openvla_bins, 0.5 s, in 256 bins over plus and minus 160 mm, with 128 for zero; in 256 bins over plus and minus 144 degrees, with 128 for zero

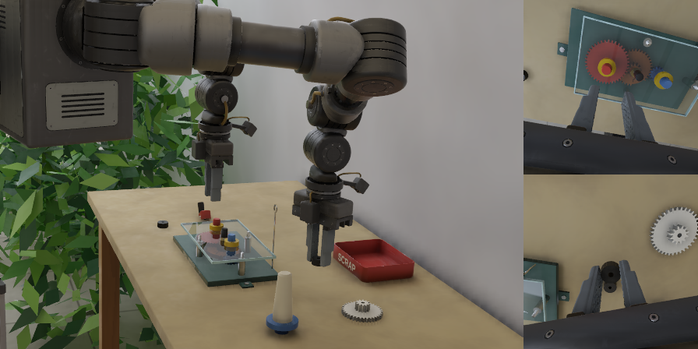R 108 155 1537, -5 96 26, 69 22 -69, 23. L -103 39 1720, -5 96 26, 35 26 -90, 30. Base. Camera 627, 5 -96 -26

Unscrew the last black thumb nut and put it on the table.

126 168 138 128 128 128 0 145 150 111 128 128 128 70 128 128 128
